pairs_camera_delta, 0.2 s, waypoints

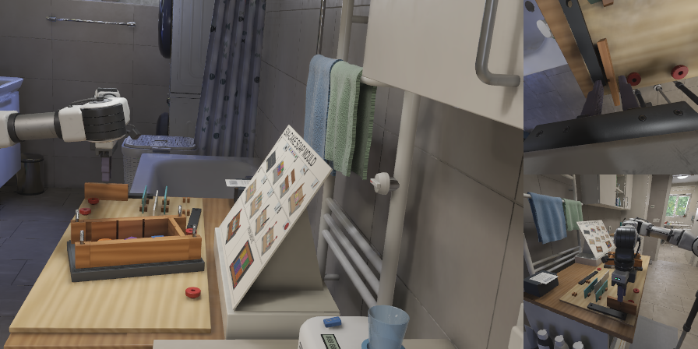R -455 4 1723, -7 96 25, 10 26 -96, 26. Camera 552, 7 -97 -25

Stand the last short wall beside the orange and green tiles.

position x=-1 y=+9 z=+3
